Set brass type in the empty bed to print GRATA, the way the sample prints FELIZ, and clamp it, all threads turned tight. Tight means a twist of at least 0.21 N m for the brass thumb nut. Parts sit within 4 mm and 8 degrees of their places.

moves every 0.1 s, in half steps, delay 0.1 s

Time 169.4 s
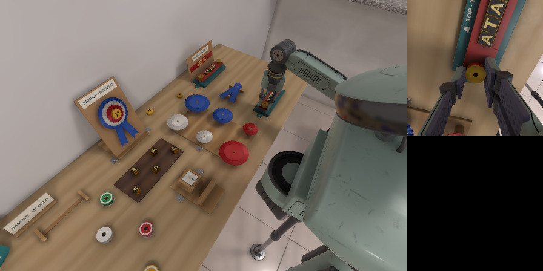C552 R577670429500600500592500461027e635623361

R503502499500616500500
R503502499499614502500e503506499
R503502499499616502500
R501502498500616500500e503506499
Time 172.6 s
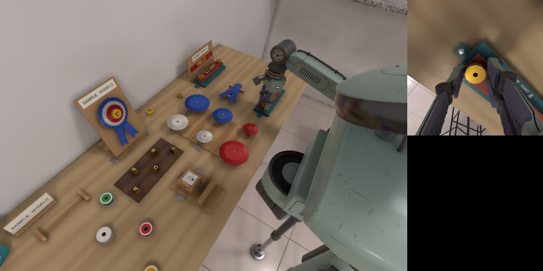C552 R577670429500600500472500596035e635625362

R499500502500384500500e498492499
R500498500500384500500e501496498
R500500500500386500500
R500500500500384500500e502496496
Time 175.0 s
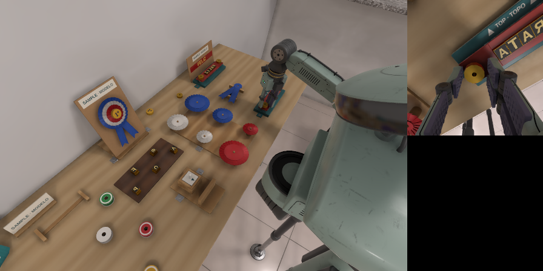C552 R577670430500600500593500536034e635629363

R500500500500498500500
hold
hold
R502500501500506500500
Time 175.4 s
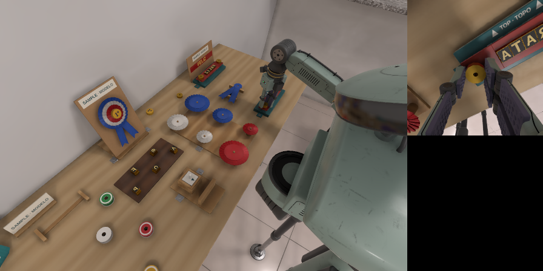C552 R577670429500600500592500539027e635630363

R502500501500528500500e499488497
R502500501500556500500
R502500501500586500500e501480492
R502500501500606500500
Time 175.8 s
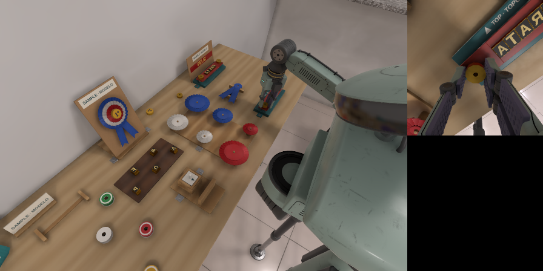C552 R577670429500600500599500514027e635628363

R502500501500616500500e497470492
R502500501500620500500
R503500499500616500500
R503500499500616500500e499500502
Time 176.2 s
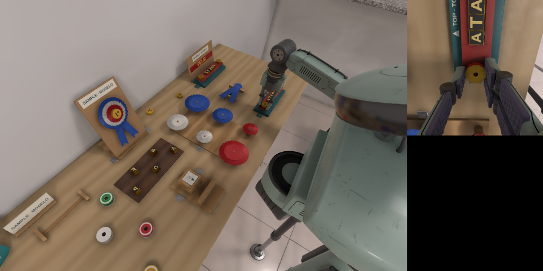C552 R577670430500600500578500437027e635623361

R503500499500618500500
R503500499500614500500e500500500
R503500499498614499500e498504504
R503500499498616499500
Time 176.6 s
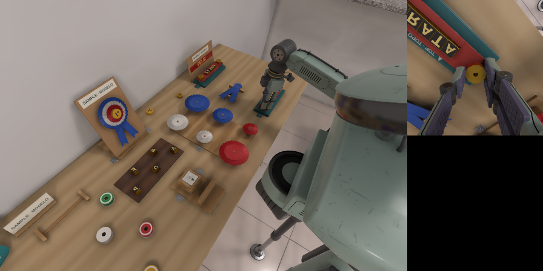C552 R577670430500600500505500400027e635623361

R501500498500614500500e500500500
R501500498500614500500e503506499
R501500498500616500500
R501500498500616500500e500500500
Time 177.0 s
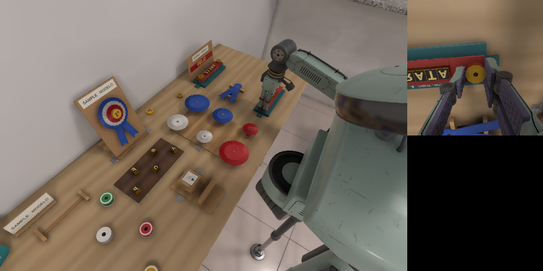C552 R577670430500600500429500429027e635624361

R501500498500614500500e498504504
R500500500500616500500
R500500500500614500500e500500500
R500500500500614500500
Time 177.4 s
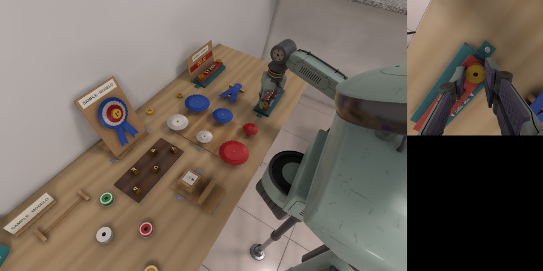C552 R577670430500600500400500504027e635623361

R500500500500618500500e500502500
R500500500500618500500e502508501
R500500500500614500500
R500500500500614500500e500498500
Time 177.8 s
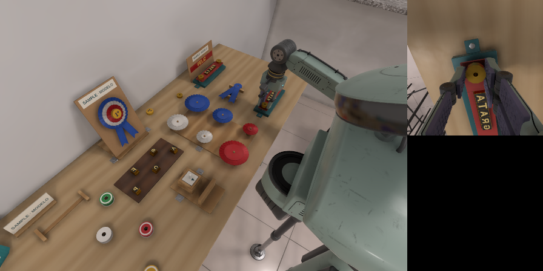C552 R577670429500600500436500576027e635624361

R499500502500618500500e499502502
R499500502500614500500
R499500502500596500500
R501500503500576500510e500500500
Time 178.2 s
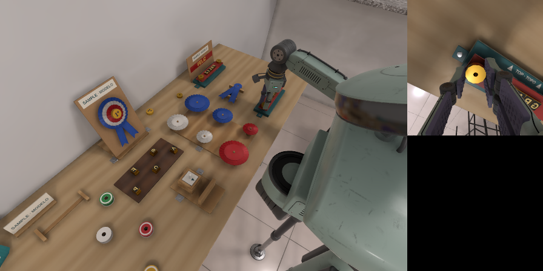C552 R577670429500600500511500599027e635624361

R501500503500544500508
R500500500500516500500
hold
hold
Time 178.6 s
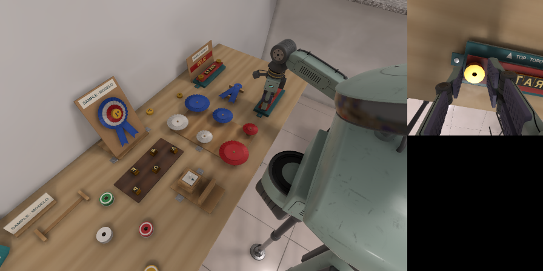C552 R577670430500600500538500592035e635624361

hold
R500500500500472500500
R500500500500440500500
R500502500500412500500e502520505
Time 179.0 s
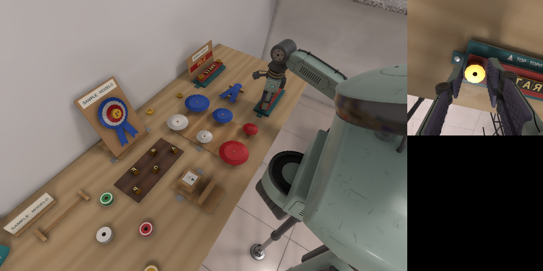C552 R577670430500600500525500597035e635624361

R500500500500396500500e502494496
R500500500500388500500e499490497
R500500500500388500500
R499500502500384500500e499502502
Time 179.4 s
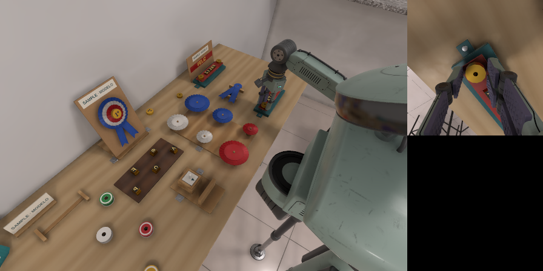C552 R578670429500600500453500588035e635625362

R499500502500384500500e499488497
R500498500500386500500
R501500498500384500500e501510503
R500500500500384500500e498492499
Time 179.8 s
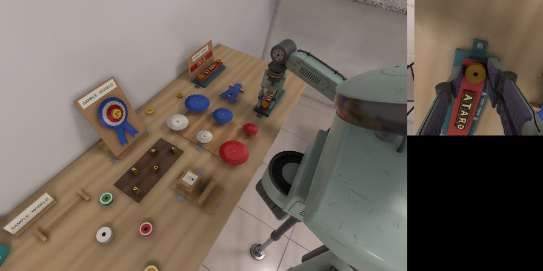C552 R577670430500600500403500524035e635626362

R500500500500386500500e498492499
R500500500500386500500
R500500500500386500500e501496498
R500500500500386500500e499488497
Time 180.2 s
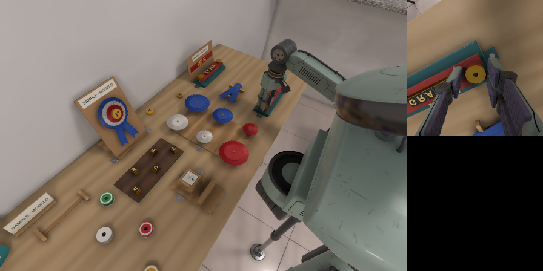C552 R577670430500600500417500444035e635627362

R500500500500384500500
R500502500500384500500e499504502
R500500500500384500500e499490497
R501498498500384500500e501498498
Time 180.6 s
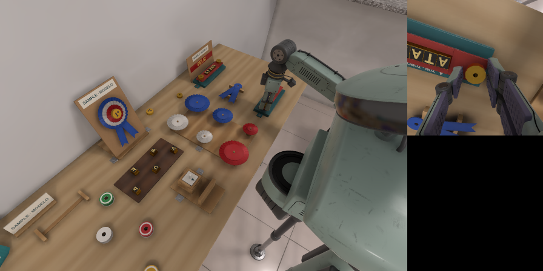C552 R577670430500600500484500401035e635627362

R500500500500384500500e502508501
R499502502500384500500e498492499
R500500500500386500500e497494501
R500498500500384500500e501510503
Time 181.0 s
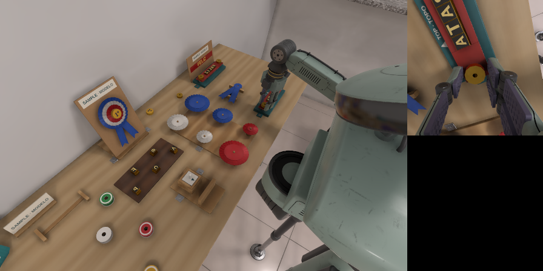C552 R577670430500600500563500422035e635626362

R500500500500382500500e501498498
R500502500500384500500e498492499
R500500500500388500500
R500500500500402500500e503520503
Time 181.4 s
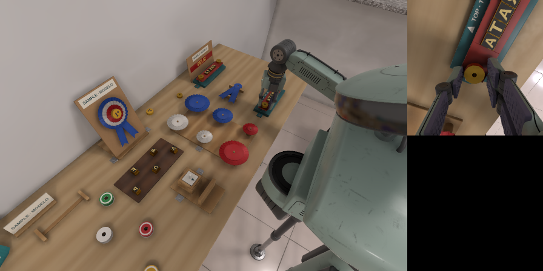C552 R577670430500600500600500495035e635625362

R500500500500426500483
R500500500500458500500
hold
R500500500500498500500
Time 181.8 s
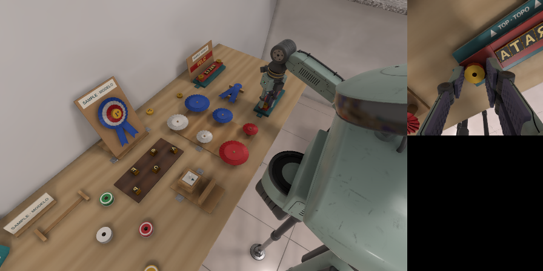C552 R577670430500600500592500539029e635629363

hold
hold
R502500501500506500500
R502500501500530500500e499488497
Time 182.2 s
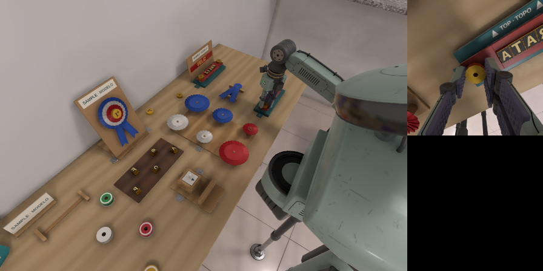C552 R577670430500600500592500539027e635629363

R502500501500558500500
R502500501500586500500e499476493
R502500501500606500500
R502500501500614500500
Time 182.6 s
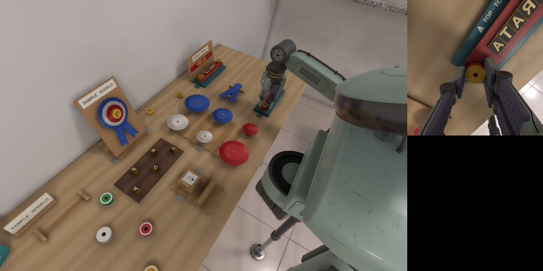C552 R577670430500600500600500494027e635626362

R503500499500616500500
R503500499500614500500
R503500499498614499500e500498500
R503500499498616499500
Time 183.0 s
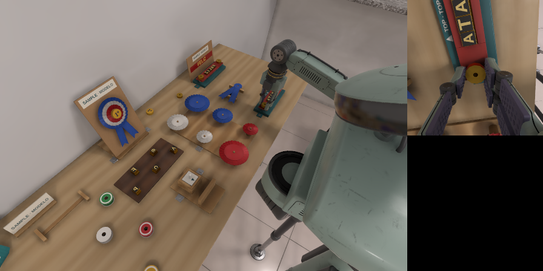C552 R577670430500600500563500422027e635623361

R501500498500618500500e499502502
R501500498500614500500
R501500498500616500500e500502500
R501500498500616500500e502508501
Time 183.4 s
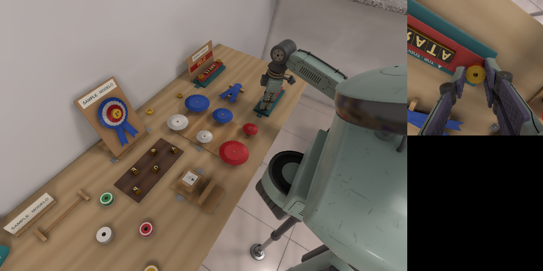C552 R577670430500600500484500401027e635623361

R501500498500614500500
R500500500500614500500e499500502
R500500500500614500500
R500500500500616500500e500500500
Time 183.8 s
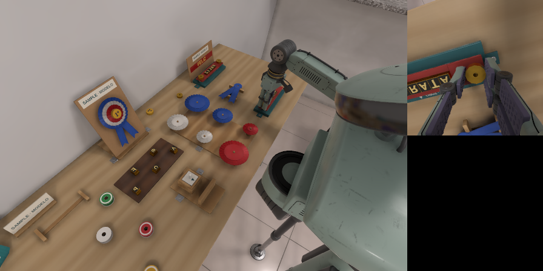C552 R577670430500600500416500446027e635624361

R500500500500614500500e502508501
R500500500500614500500
R500500500500614500500e500500500
R500500500500616500500
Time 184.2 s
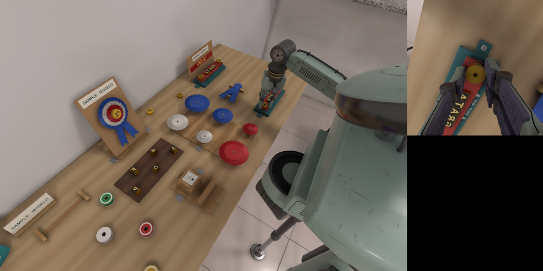C552 R577670429500600500403500525027e635624361

R500500500500614500500e500500500
R500500500500614500500e503506499
R499500502500614500500
R499500502500616500500e500498500
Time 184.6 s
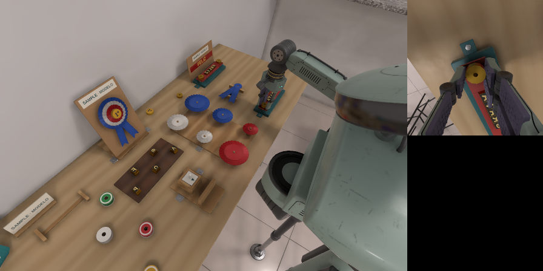C552 R577670429500600500453500588027e635624361

R501500503500614500500e503506499
R502500501500598500500
R502500501500578500510
R502500501501544498508
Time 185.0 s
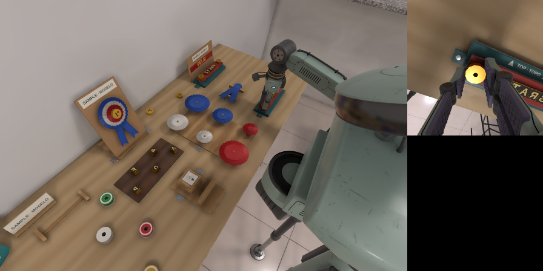C552 R577670429500600500526500597027e635624361

R502500501501516498500
hold
hold
hold
R500500500500472500500
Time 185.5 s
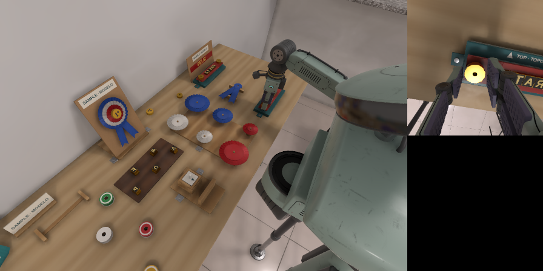C552 R577670430500600500538500592035e635623361

R500500500500440500500
R500500500500412500500e502520505
R500500500500396500500e501510503
R500500500500388500500e499490497
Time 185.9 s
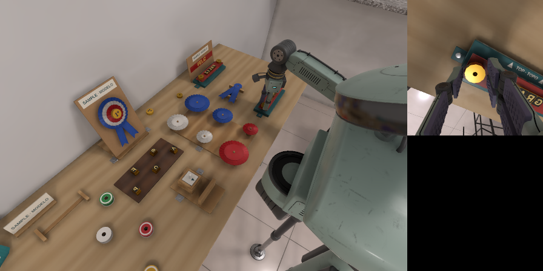C552 R578670430500600500501500600035e635626362

R500500500500386500500e501498498
R500500500500386500500e501510503
R500500500500386500500e497494501
R500500500500386500500e498492499
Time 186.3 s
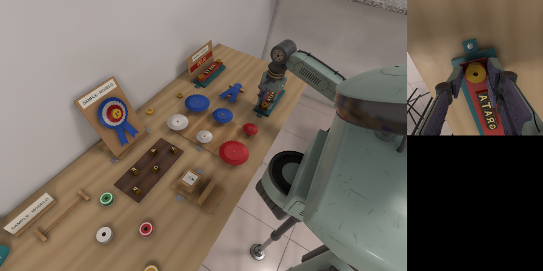C552 R577670430500600500427500569035e635627362

R500500500500386500500e498506504
R500500500500384500500e499502502
R500500500500384500500e498492499
R500498500500386500500e499500502
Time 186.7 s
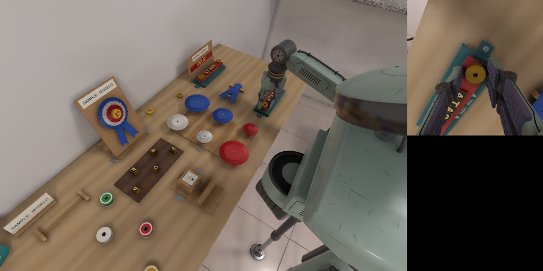C552 R577670430500600500400500492035e635626362

R500500500500384500500e498506506
R500500500500386500500e498492499
R500500500500386500500e497496501
R500500500500384500500
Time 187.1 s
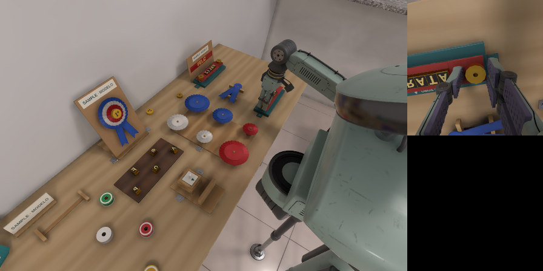C552 R577670430500600500438500422035e635626362

R500500500500384500500e501498498
R500500500500384500500e499488497
R500498500500386500500e499502502
R498500499500384500500e499502502
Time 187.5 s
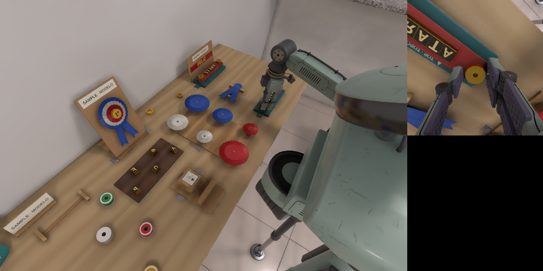C552 R578670430500600500516500401035e635625362

R500500500500386500500e498492499
R500500500500384500500e500500500
R500500500500386500500e502508501
R500500500500386500500e502494496
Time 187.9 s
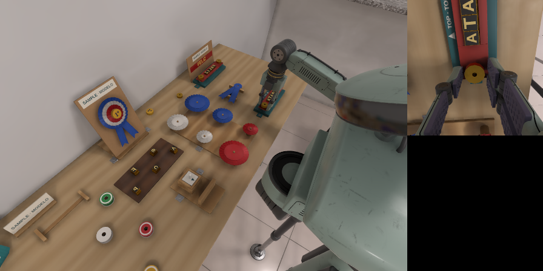C552 R577670430500600500584500446035e635626362

R500500500500388500500e501496498
R500500500500402500500
R500500500500424500483e501512503
R500500500500456500500
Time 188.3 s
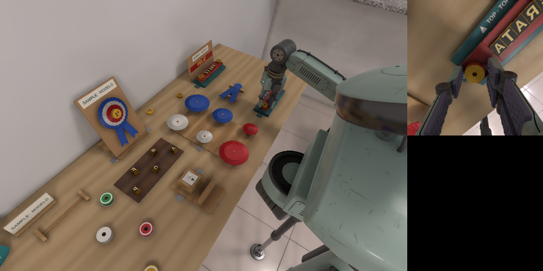C552 R577670430500600500598500520035e635626362

hold
R502500501500498500500
hold
hold
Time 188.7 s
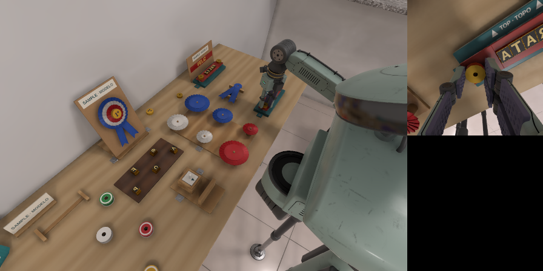C552 R577670430500600500592500539027e635627362

R502500501500506500500
R502500501500528500500
R502500501500558500500e500488496
R502500501500588500500
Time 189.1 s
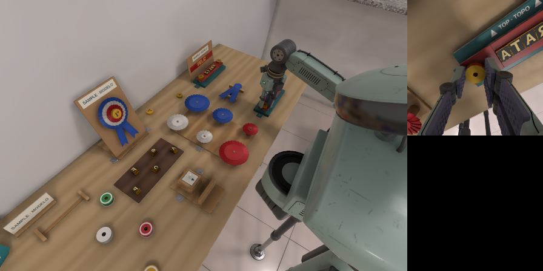C552 R577670430500600500595500533027e635627362

R502500501500606500500e499476493
R503500499500614500500
R503500499500614500500e499492497
R503500499498614499500
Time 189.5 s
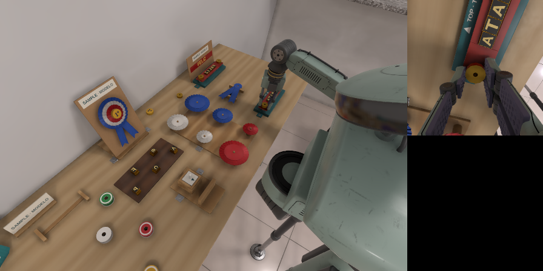C552 R577670430499600500593501463027e635623361

R501500498498614499500e498504504
R501500498498616499500
R501500498500618500500e499502502
R501500498500618500500e501508503
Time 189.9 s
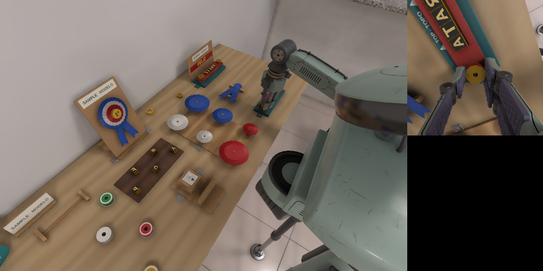C552 R577670430500600500537500407027e635623361

R501500498498614499500
R500500500498614499500
R500500500500614500500e499502502
R500500500500616500500
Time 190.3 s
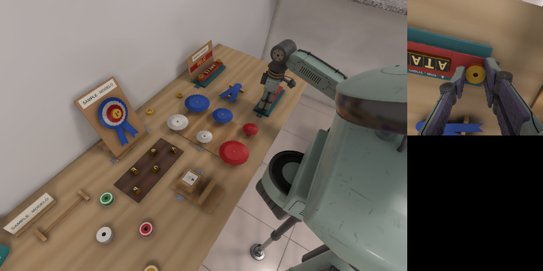C552 R577670430500600500455500411027e635623361

R500500500500616500500e500502500
R500500500500616500500e503508499
R500500500500616500500
R500500500500616500500e499502502
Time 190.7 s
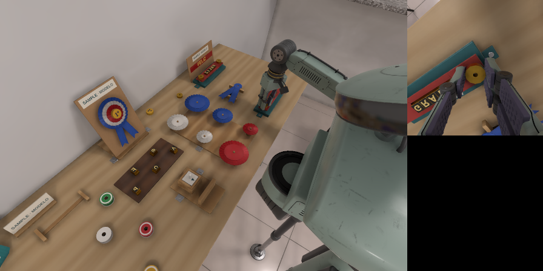C552 R577670429500600500404500473027e635624361

R499500502500614500500
R499500502500614500500e500500500
R499500502500616500500e499502502
R501500503501618498500
